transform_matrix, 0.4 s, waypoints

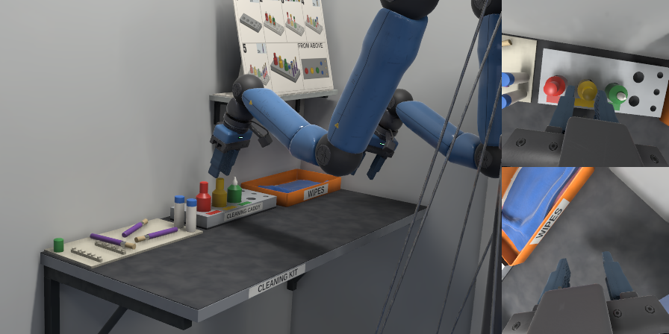R 428 -274 97, 42 0 -91, -52 -82 -24, 50. L 602 127 126, 36 0 -93, 0 -100 0, 32. Base. Camera -567 1476 517, 61 -77 -21, -78 -63 5
right matrix: 0.741 -0.523 0.421 0.428 -0.577 -0.817 0.001 -0.274 0.343 -0.243 -0.907 0.097; gripper: 0.050
left matrix: 0.935 0.003 0.356 0.602 0.004 -1.000 -0.001 0.127 0.356 0.003 -0.935 0.126; gripper: 0.032
base: 0.000 0.000 0.000

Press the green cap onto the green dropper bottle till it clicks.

right matrix: 0.741 -0.523 0.421 0.428 -0.576 -0.817 0.000 -0.274 0.344 -0.243 -0.907 0.097
left matrix: 0.899 0.087 0.428 0.601 0.079 -0.996 0.035 0.275 0.430 0.003 -0.903 0.134
